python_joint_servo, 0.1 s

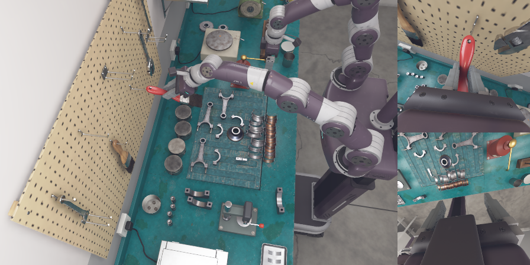R joints 0 14 -6 119 0 54 0, 395 -189 1362, 0 0 -100, 0 -100 0, 94. L joints -13 50 9 34 -19 42 -147, 759 75 1429, 73 6 -68, 16 -98 9, 24. Torso joints 989. Camera 494 720 2357, 11 -47 -88, -98 -17 -4
right.servo_j([0.000, 0.242, -0.108, 2.073, 0.000, 0.935, 0.000])
right.gripper.move(0.094)
left.servo_j([-0.231, 0.871, 0.165, 0.597, -0.334, 0.742, -2.557])
left.gripper.move(0.024)
torso.move(0.989)

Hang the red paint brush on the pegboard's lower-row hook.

left.servo_j([-0.235, 0.773, 0.291, 0.676, -0.459, 0.566, -2.427])
left.gripper.move(0.014)
